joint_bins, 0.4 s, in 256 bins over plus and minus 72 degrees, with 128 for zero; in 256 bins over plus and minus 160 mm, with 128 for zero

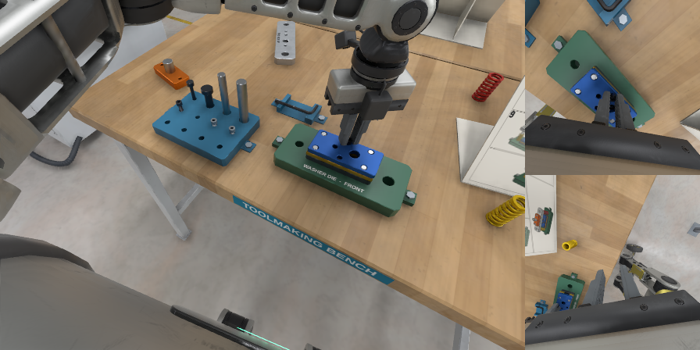R joints 139 80 -110 132 -65 105 119, 280 -301 217, 1 0 -100, -91 -42 0, 27. L joints 97 9 -103 79 100 -80 -86, 464 -11 72, -1 -1 -100, 43 -90 0, 11. Torso joints 401. Base. Head 20 54. Camera 108 25 404, 55 20 -81, 34 -94 0

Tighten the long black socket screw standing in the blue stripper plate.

129 127 129 127 129 129 128 64 126 128 131 127 126 125 43 1 125 128 128 128 128 128
